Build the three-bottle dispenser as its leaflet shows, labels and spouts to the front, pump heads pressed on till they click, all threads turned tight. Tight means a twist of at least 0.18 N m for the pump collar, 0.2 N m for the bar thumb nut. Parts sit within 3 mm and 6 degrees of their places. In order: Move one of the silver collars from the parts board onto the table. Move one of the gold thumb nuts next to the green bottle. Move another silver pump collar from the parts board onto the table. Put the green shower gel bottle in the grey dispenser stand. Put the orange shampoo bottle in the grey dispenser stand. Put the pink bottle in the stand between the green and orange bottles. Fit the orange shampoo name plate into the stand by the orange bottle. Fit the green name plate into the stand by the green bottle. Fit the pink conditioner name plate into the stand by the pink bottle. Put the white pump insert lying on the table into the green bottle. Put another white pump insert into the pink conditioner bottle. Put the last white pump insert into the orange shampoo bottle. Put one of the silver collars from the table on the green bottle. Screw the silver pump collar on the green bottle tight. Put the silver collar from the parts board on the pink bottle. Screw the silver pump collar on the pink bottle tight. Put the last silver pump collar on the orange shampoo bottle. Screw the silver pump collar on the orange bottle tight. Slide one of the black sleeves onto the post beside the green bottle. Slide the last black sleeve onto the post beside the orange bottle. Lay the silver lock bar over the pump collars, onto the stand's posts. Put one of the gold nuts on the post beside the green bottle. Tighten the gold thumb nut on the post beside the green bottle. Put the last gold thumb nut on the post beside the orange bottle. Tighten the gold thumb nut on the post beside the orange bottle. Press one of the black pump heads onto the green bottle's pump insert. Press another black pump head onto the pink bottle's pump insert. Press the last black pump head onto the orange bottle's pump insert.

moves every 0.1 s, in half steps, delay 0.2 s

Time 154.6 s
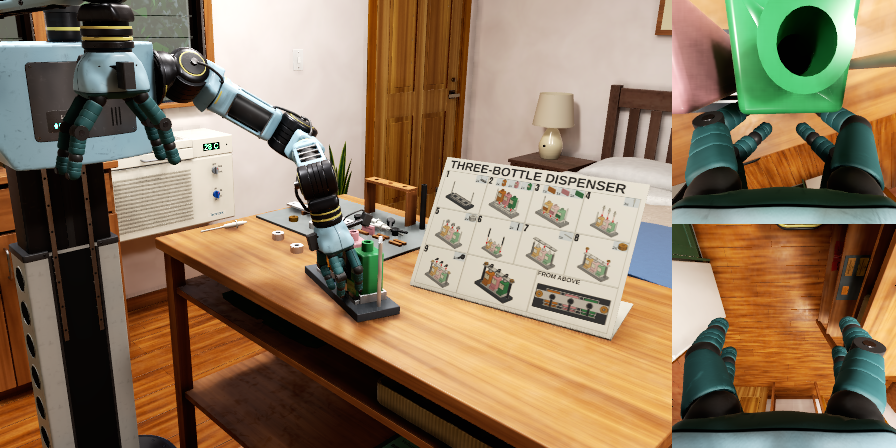C518 R432542445500600500574500567112t519434631i519566631m481566631r481434631e358501459 L506624534523597502540492409041t519528631i519471631m481478630r481523630e475563608

L498506501508500503500i499513497m500506498
L498508496512500505500t500492499i499512498r500497500
L499510494512500505500t500494499i499509498m500499500r500501500
L498498501500500500500t500495499i499508498m500496501r500504501
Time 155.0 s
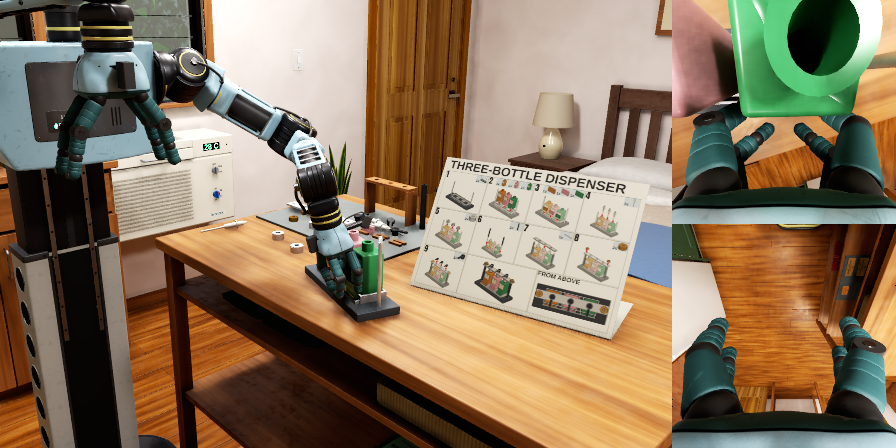C518 R432542445500600500574500567112t519434631i519566631m481566631r481434631e358501459 L506625535523597504540494409040t519528631i519472631m481482629r481518629e475563607

Lt500496500i499507499m500495502r500505501
Li499507499
Li499507499
L496498502500500500500t500495499i498507499m500499500
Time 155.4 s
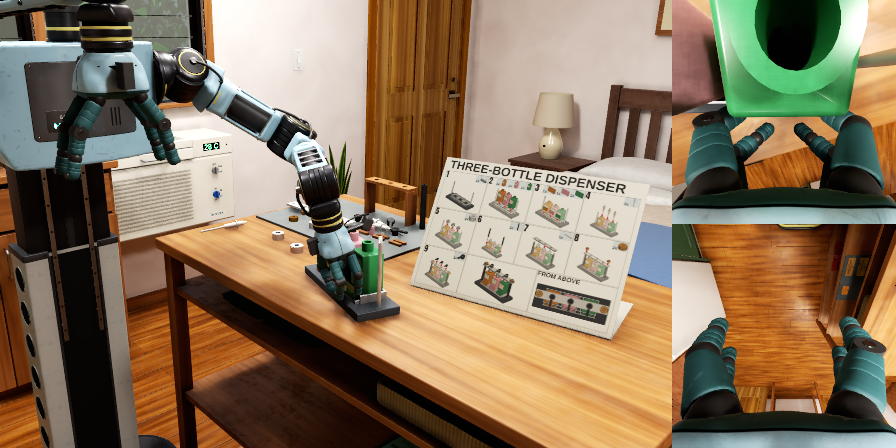C518 R432542444500600500574500567112t519434631i519566631m481566631r481434631e358501459 L506626534522597506540497408040t519528631i519471631m481480629r481520630e475564605

Li498507499
Li498506499
L494498501t500496499i498506499m500499500r500501500
L487496497i498506499
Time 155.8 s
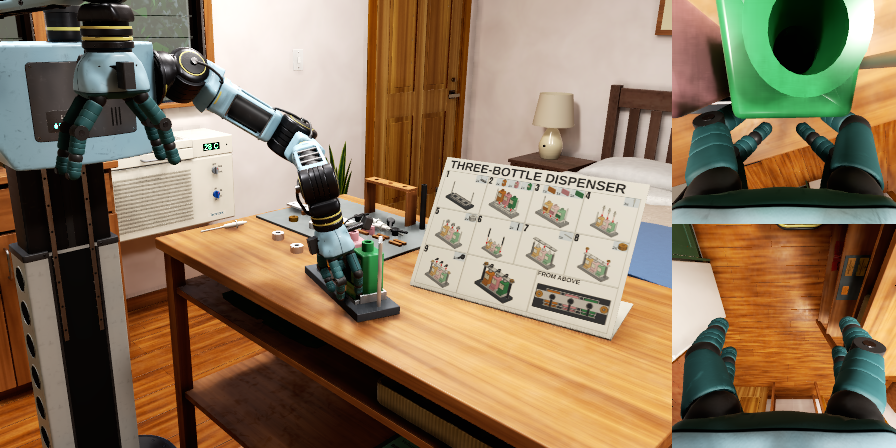C518 R432542445500600500574500567112t519434631i519566631m481566631r481434631e358501459 L506626535522597506540496408041t519528631i519471631m481478630r481522630e475564606

L481492494i498506499
L475488491t500494499i498508499m500502500r500498500
L474488489t500493498i498511498m500504499r500496499
L475488491i498511498m500505499r500495499
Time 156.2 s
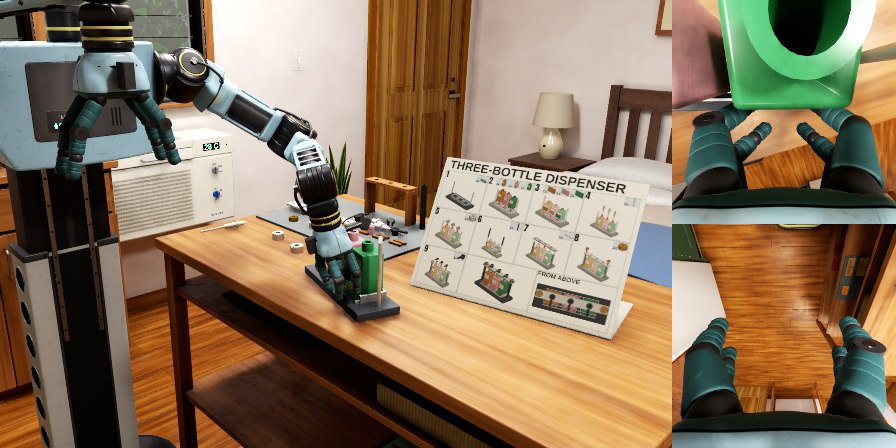C518 R432542445500600500574500567112t519434631i519566631m481566631r481434631e358501459 L504625534522597506540496408041t519528631i519471631m481478630r481523630e475564606

L481492494i498510498m500503499r500497499
L489494497t500495499i498509498m500499500r500500501
Lt500496500i498508499r500502501
Li498507499m500497501r500503501
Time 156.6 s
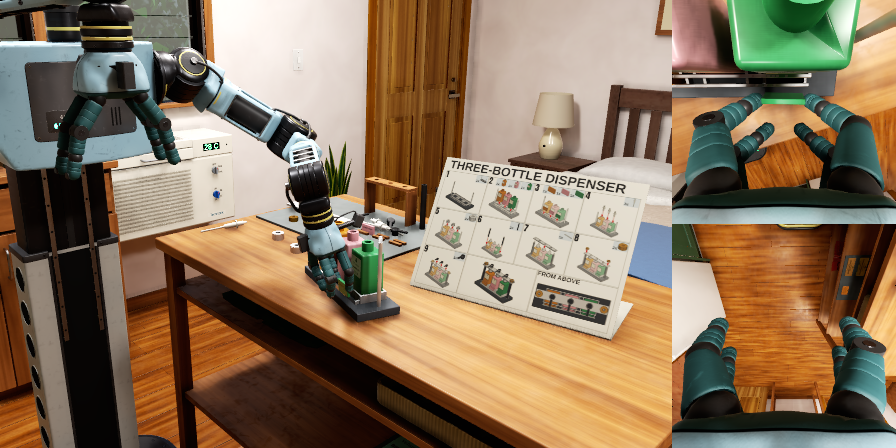C518 R432542445500600500574500567112t519434631i519566631m481566631r481434631e358501459 L501624533522597506540496408040t519527631i519471631m481482629r481519629e475564605

Lt500496500i498506499m500497501r500503500
Li498506499m500497501r500503500
Lt500497499i499505499m500497500r500503500
L501498502i499505499m500497500
L504498503499500503500i499505499m500498500
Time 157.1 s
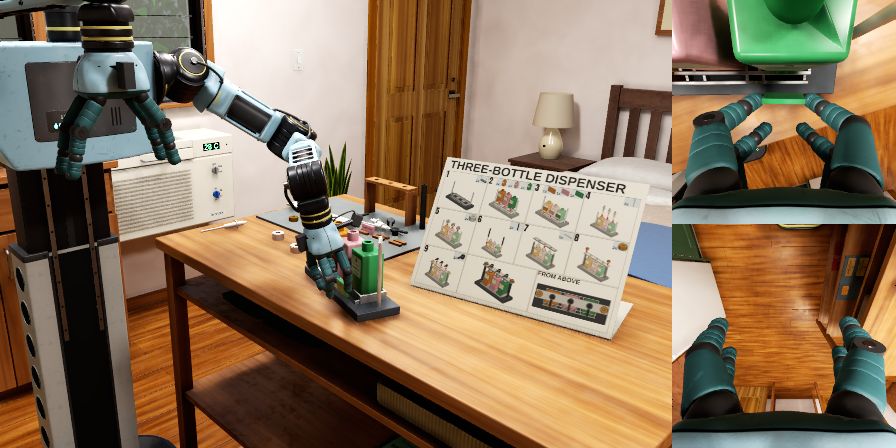C518 R432542445500600500574500567112t519434631i519566631m481566631r481434631e358501459 L500623532522597506540496408041t519528631i519471631m481478630r481523630e475564605

L509496504496500505500t500494499i499510498m500504499r500496499
L512496505494500505500t500491498i499515497m500509498r500491498
L513496507494498505500t500488498i499518496m500513497r500488497
L513496507494498505500t500489498i499517496m500509498r500492498
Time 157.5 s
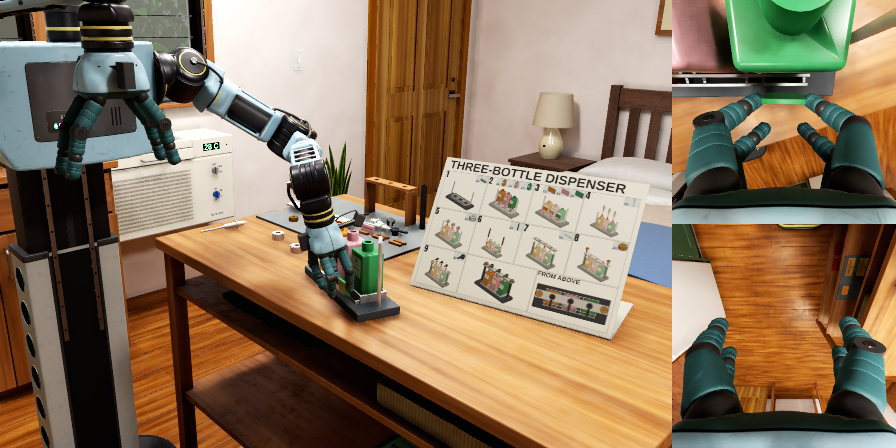C518 R432542444500600500574500567112t519434631i519566631m481566631r481434631e358501459 L501623533521598505540496408040t519528631i519471631m481478630r481523630e475564605

L513496507494498505500t500492498i499512497m500501500r500499500
L514498506t500494499i499509498m500494502r500505502
L512500505496500502500t500495499i499508498m500492502r500507502
L509502504t500496500i499507499m500493502r500507502
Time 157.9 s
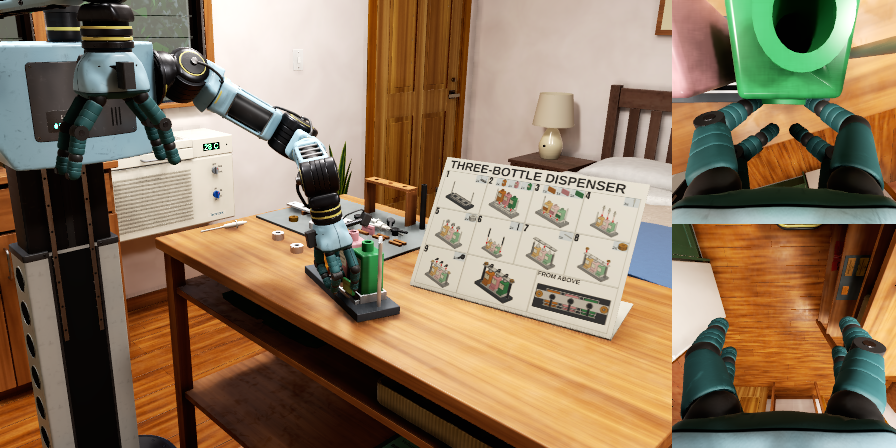C518 R432542445500600500574500567112t519434631i519566631m481566631r481434631e358501459 L504623533518598501541494409039t519527631i519472631m481486628r481515628e476563607

L505506504t500497500i499506499m500495501r500506501
L500508504i499505500m500496501
L497506506t500497499i499505499r500503500
L497506506502500499500i499505499m500498500
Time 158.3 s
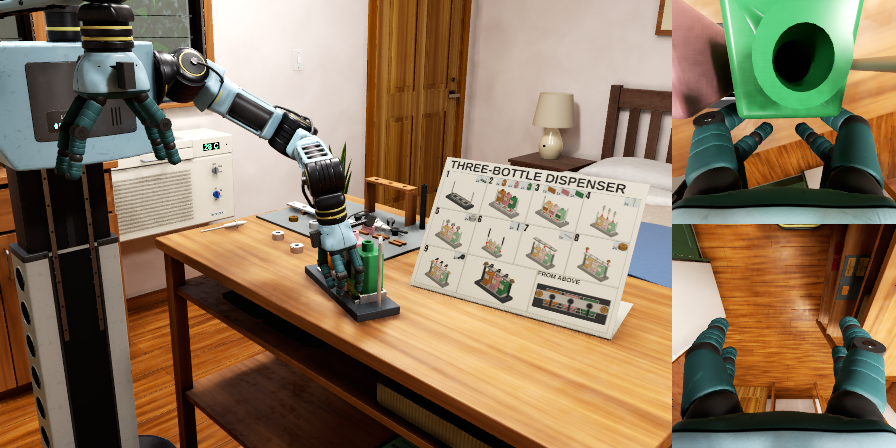C518 R432542445500600500574500567112t519434631i519566631m481566631r481434631e358501459 L506624534517599500541493409040t519528632i519471631m481479630r481522630e476562608

L497506504505500502500i499504499m500498500r500502500
L497508499511500503500i499505499m500499500r500500501
L497508495512500505500t500494499i499510498m500504499r500496499
L497508495512500505500t500492498i499513497m500508498r500492498
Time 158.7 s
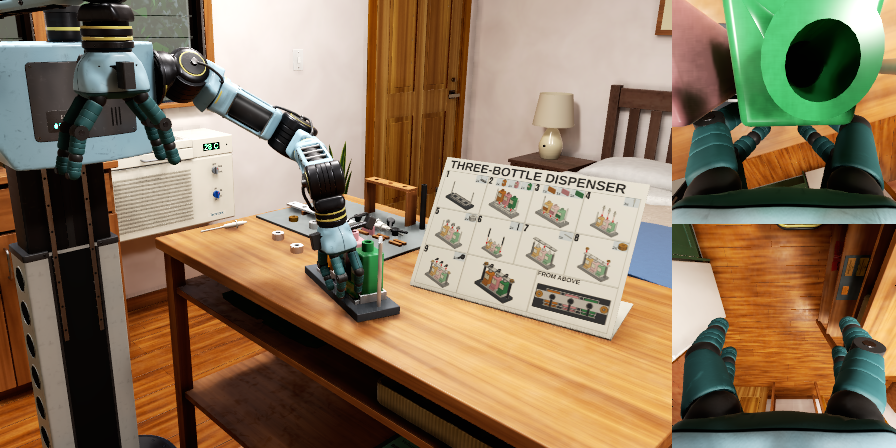C518 R432542445500600500574500567112t519434631i519566631m481566631r481434631e358501459 L506625535516599502541495409041t519528631i519471631m481476631r481524630e476563608

L498506496i499513497
L498498501499500498500t500493499i499511498m500503499r500497499
Lt500498500i499505499m500494501r500506501
Li499505500r500507502
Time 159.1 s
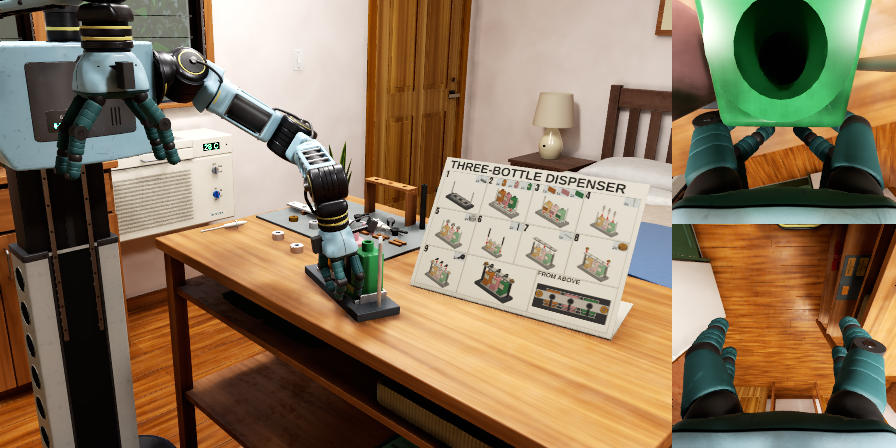C518 R432542445500600500574500567112t519434631i519566631m481566631r481434631e358501459 L505626534514599507541501409040t519527631i519471631m481483629r481518629e476564603

Li499505500
L496498502498500501500i499505500
hold
Li499504499
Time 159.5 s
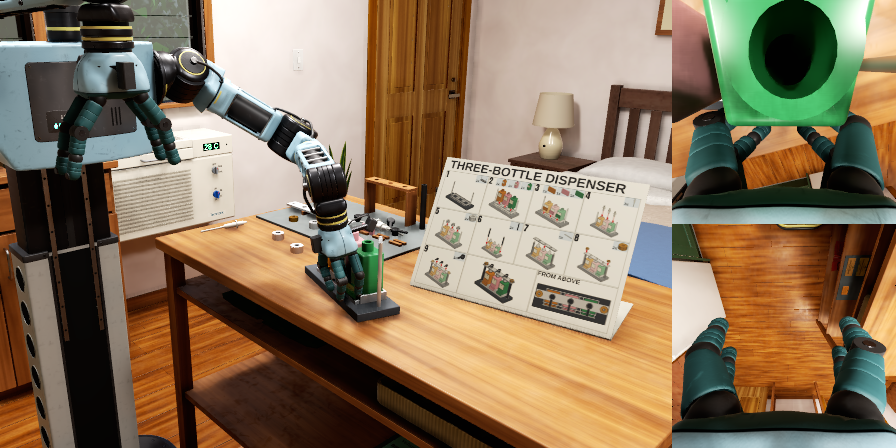C518 R432542445500600500574500567112t519434631i519566631m481566631r481434631e358501459 L506626534515599506541499409041t519528631i519471632m481477630r481524631e476564604

L498500501t500499500i500502500
Lt500501500i500499500
Lt500503500i500497500m500497500r500503500
Lt500505500i500495500m500495500r500505500
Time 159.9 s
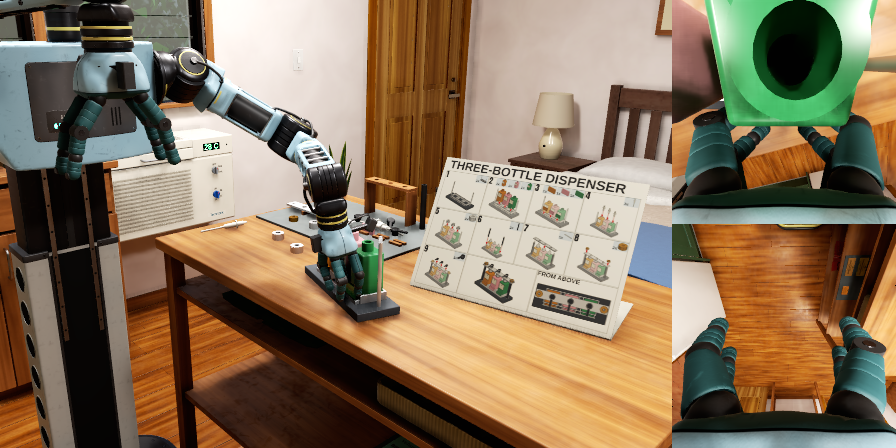C518 R432542445500600500574500567112t519434631i519566631m481566631r481434631e358501459 L505626534515599506541499409042t519528631i519471632m481476630r481525631e476563605

Lt500507500i500491500m500490501r500509500
Lt500505500i500491500r500508500
Li500492499
L498498501t500500499i500494499m500497500
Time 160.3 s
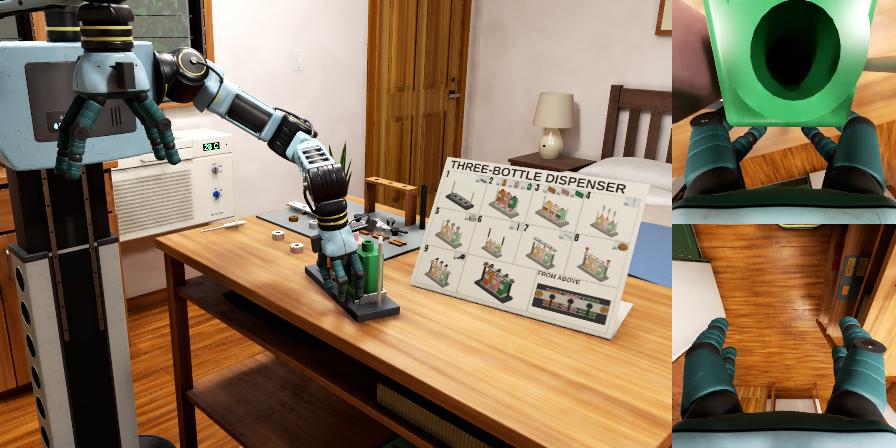C518 R432542444500600500574500567112t519434631i519566631m481566631r481434631e358501459 L505626534515599506541499409052t519534631i519467631m481470631r481530631e476563605

L496484502t500499500m500498500r500502500
L496466500i500502500
L493440499i500504500
L492422497
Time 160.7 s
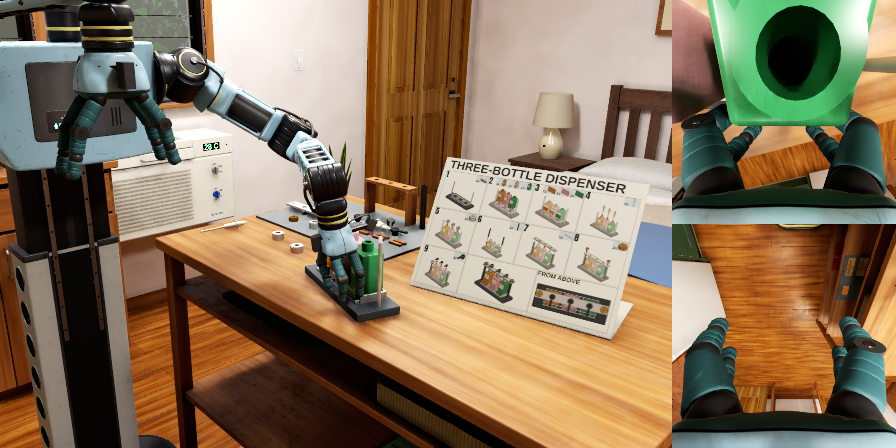C518 R433542445500600500574500567112t519434631i519566631m481566631r481434631e358501459 L505625535515599506541499409059t519535631i519460631m481466631r481534631e476563605

L490410498i500503500
L490404498
L490396507500498500500
L494384519
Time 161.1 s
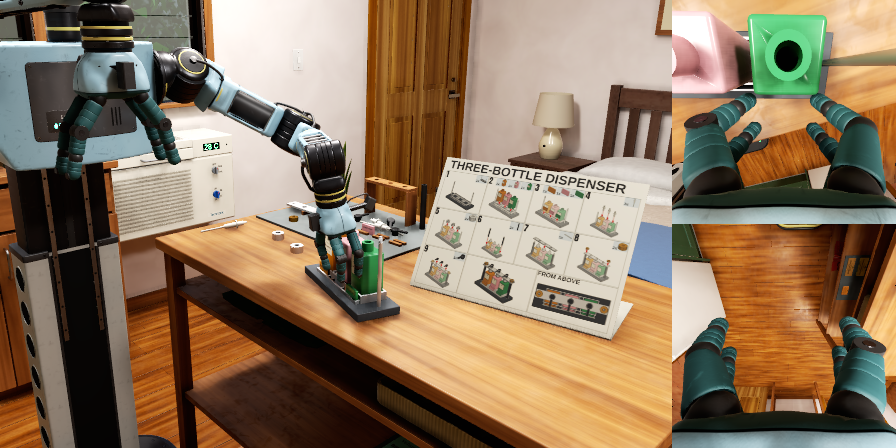C518 R432542445500600500574500567112t519434631i519566631m481566631r481434631e358501459 L504613534515599505541498409055t519535631i519464631m481465631r481535631e477560606

L497378547500494500500
L503374575502490499500e513432556
L509386608503488501500e504416586
L513404633503486501500
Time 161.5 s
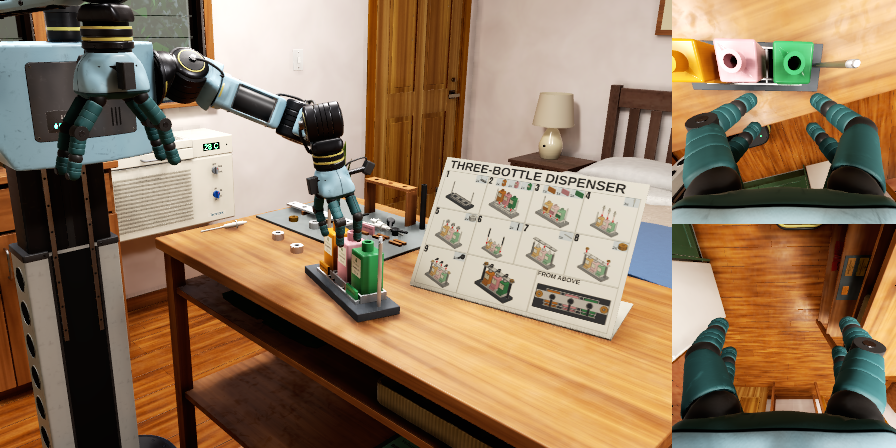C518 R432542444500600500574500567112t519434631i519566631m481566631r481434631e358501459 L504595538516599505543498410054t519535631i519465631m481465631r481535631e480555608

L515430650503488501500
L518454660504488500500
L520476665504488500500
L521496667504488500500
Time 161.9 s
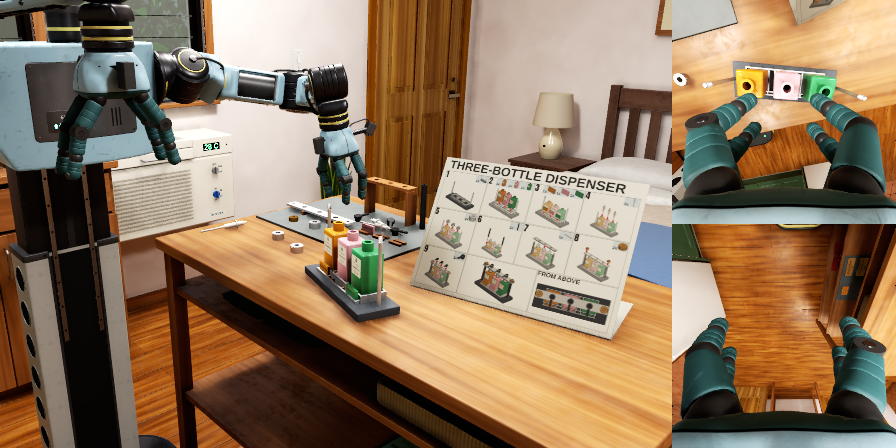C518 R433542445500600500574500567112t519434631i519566631m481566631r481434631e358501459 L507581558516599506549498413054t519535631i519465631m481465631r481535631e478540625

L522514664503488501500
L521530662502488499500
L523544662502488499500
L522556660502490499500
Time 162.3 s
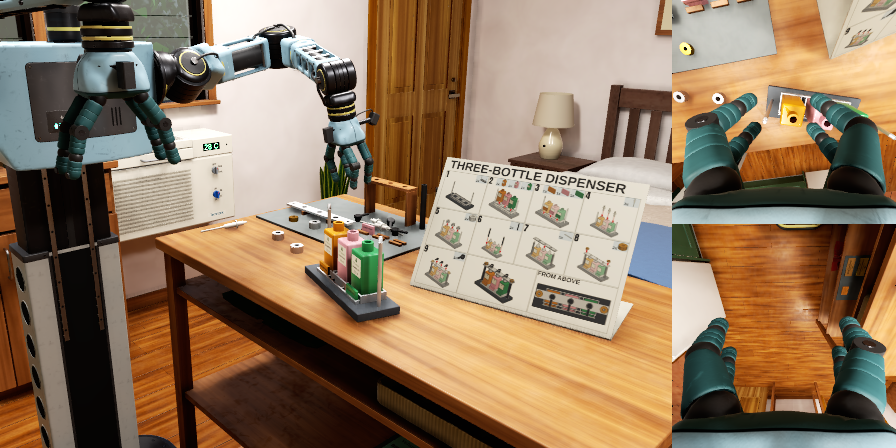C518 R432542445500600500574500567112t519434631i519566631m481566631r481434631e358501459 L510581584515598509554500416054t519535631i519465631m481465631r481535631e465514643

L522568655504490498500
L521578649503490496500
L518588644503490496500
L517594638503490496500
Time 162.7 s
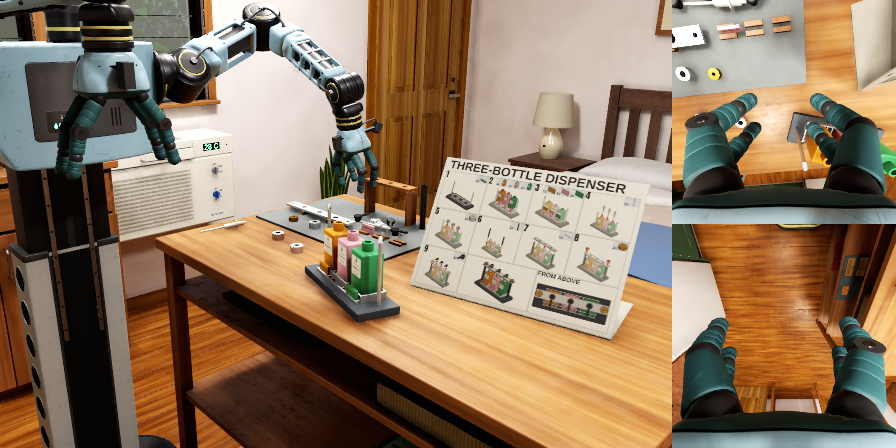C518 R432542445500600500574500567112t519434631i519566631m481566631r481434631e358501459 L515591609515598511559500419054t519535631i519465631m481465631r481535631e454502647

L516602631504488498500
L517608624505488497500
L513598599505490497500
L508578572
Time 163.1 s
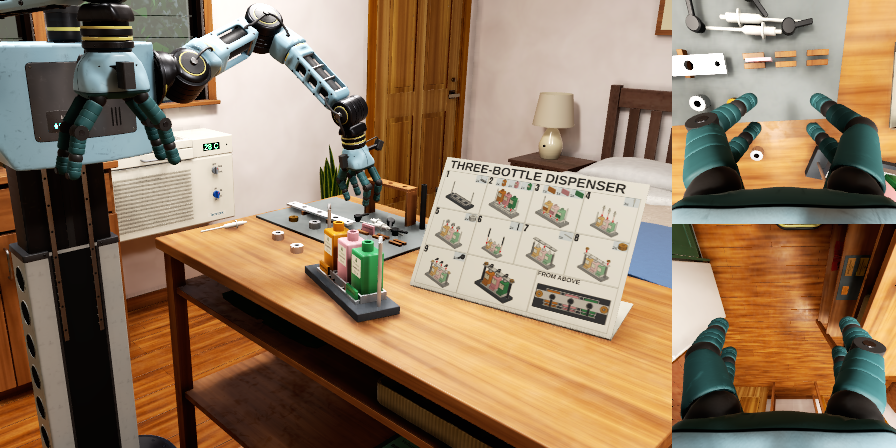C518 R432542445500600500574500567112t519434631i519566631m481566631r481434631e358501459 L518606631515598512564500423054t519535631i519465631m481465631r481535631e454503648

L502550539503496496500
hold
L498508505
hold
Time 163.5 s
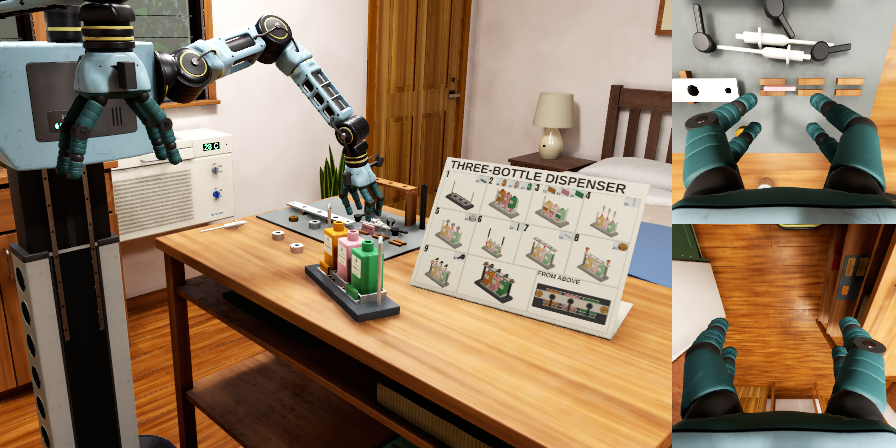C518 R433542445500600500574500567112t519434631i519566631m481566631r481434631e358501459 L520618643515598514566500425054t519535631i519465631m481465631r481535631e459509647

hold
L497500499
L497500499t500498500i500503500m500502500r500498500
L496508500t500496500i500506500m500506500r500494500
L495518503t500498500i500502500m500502500r500498500
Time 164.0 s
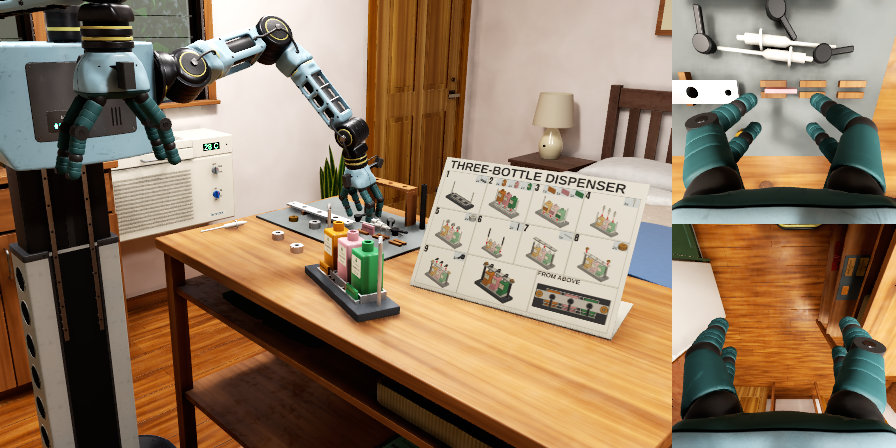C518 R432542445500600500574500567112t519434631i519566631m481566631r481434631e358501459 L520619643516598515567500425054t519535631i519465631m481465631r481535631e459510647

L494530505498500501500i500501500
L495538507
L497538506
L497534504
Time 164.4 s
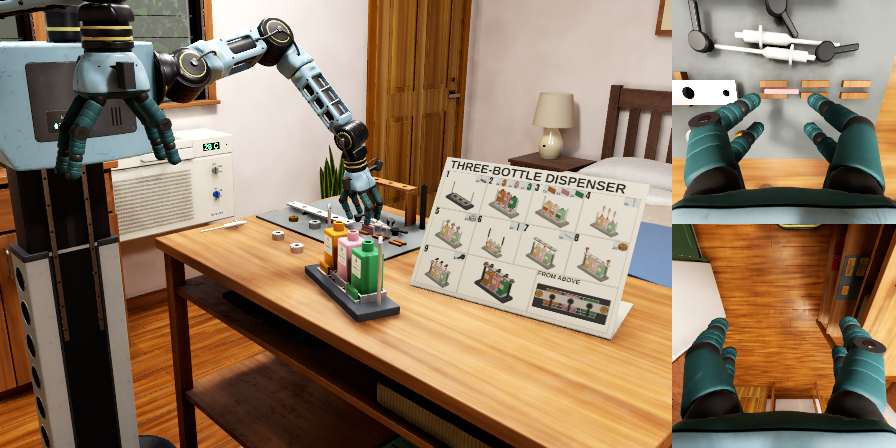C518 R432542445500600500574500567112t519434631i519566631m481566631r481434631e358501459 L520622643516598514567500425048t519532631i519468631m481468631r481532631e460511647

L498526501
L498518501
L498514501
L498510501
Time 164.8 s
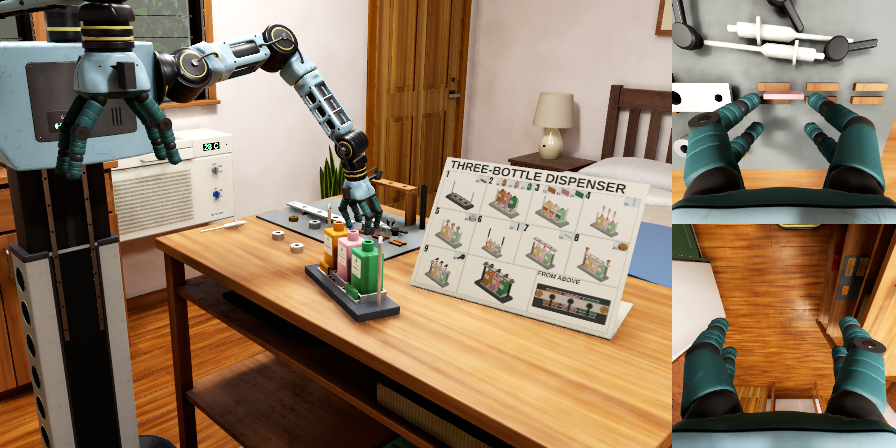C518 R433542445500600500574500567112t519434631i519566631m481566631r481434631e358501459 L520628644515598514567500425048t519532631i519468631m481468631r481533631e462515646

L498508501
hold
hold
hold
